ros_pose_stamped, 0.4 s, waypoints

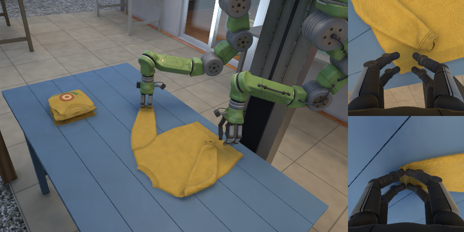R 384 -379 14, 0 0 -100, 64 77 0, 0, tips 18 -9 144, 18 6 142, -18 8 143, -18 -8 143. L 302 85 78, 17 12 -98, -41 -89 -18, 26, tips 19 21 147, 18 -21 146, -18 -21 146, -18 21 147. Base. Camera 1064 535 775, -57 -58 -58, -76 64 10
right_pose: {position: {x: 0.3838, y: -0.3793, z: 0.0136}, orientation: {x: -0.342, y: -0.940, z: 0.000, w: 0.001}}
right_gripper: {position: 0.0000}
right_thumb: {thumb_x: 0.0184, thumb_y: -0.0089, thumb_z: 0.1436}
right_index: {index_x: 0.0184, index_y: 0.0063, index_z: 0.1424}
right_middle: {middle_x: -0.0184, middle_y: 0.0077, middle_z: 0.1432}
right_ring: {ring_x: -0.0184, ring_y: -0.0076, ring_z: 0.1430}
left_pose: {position: {x: 0.3019, y: 0.0846, z: 0.0776}, orientation: {x: -0.971, y: 0.216, z: -0.072, w: 0.078}}
left_gripper: {position: 0.0263}
left_thumb: {thumb_x: 0.0186, thumb_y: 0.0210, thumb_z: 0.1465}
left_index: {index_x: 0.0184, index_y: -0.0213, index_z: 0.1465}
left_middle: {middle_x: -0.0184, middle_y: -0.0211, middle_z: 0.1462}
left_ring: {ring_x: -0.0184, ring_y: 0.0211, ring_z: 0.1468}
base: {forward: 0.0000, left: 0.0000, turn_left: 0.000}

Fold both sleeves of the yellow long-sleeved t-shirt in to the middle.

right_pose: {position: {x: 0.3841, y: -0.3796, z: 0.0122}, orientation: {x: -0.342, y: -0.940, z: 0.000, w: 0.001}}
right_thumb: {thumb_x: 0.0184, thumb_y: 0.0149, thumb_z: 0.1295}
right_index: {index_x: 0.0184, index_y: -0.0240, index_z: 0.1219}
right_middle: {middle_x: -0.0184, middle_y: -0.0253, middle_z: 0.1216}
right_ring: {ring_x: -0.0184, ring_y: 0.0253, ring_z: 0.1209}
left_pose: {position: {x: 0.3046, y: 0.1184, z: 0.0737}, orientation: {x: -0.991, y: 0.120, z: -0.041, w: 0.038}}
left_gripper: {position: 0.0264}
left_thumb: {thumb_x: 0.0186, thumb_y: 0.0212, thumb_z: 0.1463}
left_index: {index_x: 0.0184, index_y: -0.0216, index_z: 0.1470}
left_middle: {middle_x: -0.0184, middle_y: -0.0206, middle_z: 0.1463}
left_ring: {ring_x: -0.0184, ring_y: 0.0212, ring_z: 0.1461}
base: {forward: 0.0001, left: 0.0000, turn_left: 0.000}
